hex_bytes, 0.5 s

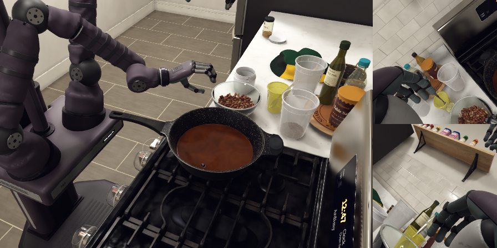R 73 633 968, 78 62 7, 60 -77 23, 42, tips 15 14 139, 21 71 140, 4 71 140, -12 71 136, -27 73 121. L 68 354 1013, 0 100 0, -91 0 41, 114, tips 15 24 137, 21 -109 141, 4 -109 140, -13 -110 136, -28 -111 118. Camera 760, 0 65 76, 100 0 0

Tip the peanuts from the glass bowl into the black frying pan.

7F27F7802800800800A098008008008008008008008008008008008008008008008007FB8018008007FF000800800800800800800800800800800800800800800800
